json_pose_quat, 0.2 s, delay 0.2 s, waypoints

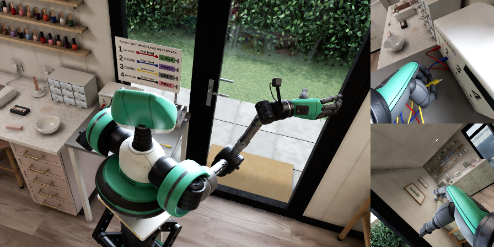R 487 -395 705, 100 0 -5, 1 -98 22, 96, tips 15 -12 123, 21 106 124, 4 106 125, -13 107 122, -28 104 102. L 376 674 34, 37 0 -93, 42 -89 17, 1, tips 18 -35 106, 19 -57 108, 7 -46 62, -10 -43 56, -23 -42 51. Base. Camera -505 -614 1294, 59 48 -65, 67 -74 6
{"right": {"position": [0.487, -0.395, 0.705], "rotation": [0.076, 0.720, 0.080, 0.685], "gripper": 0.096, "thumb": [0.015, -0.012, 0.123], "index": [0.021, 0.106, 0.124], "middle": [0.004, 0.106, 0.125], "ring": [-0.013, 0.107, 0.122], "little": [-0.028, 0.104, 0.102]}, "left": {"position": [0.376, 0.674, 0.034], "rotation": [0.046, 0.955, 0.230, 0.182], "gripper": 0.001, "thumb": [0.018, -0.035, 0.106], "index": [0.019, -0.057, 0.108], "middle": [0.007, -0.046, 0.062], "ring": [-0.010, -0.043, 0.056], "little": [-0.023, -0.042, 0.051]}, "base": [0.000, 0.000, 0.000]}

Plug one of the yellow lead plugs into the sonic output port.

{"right": {"position": [0.486, -0.395, 0.705], "rotation": [0.076, 0.720, 0.079, 0.685]}, "left": {"position": [0.413, 0.691, 0.034], "rotation": [0.045, 0.955, 0.228, 0.182], "gripper": 0.000, "thumb": [0.020, -0.050, 0.098], "index": [0.022, -0.043, 0.099], "middle": [0.007, -0.045, 0.062], "ring": [-0.011, -0.043, 0.056], "little": [-0.022, -0.042, 0.050]}}
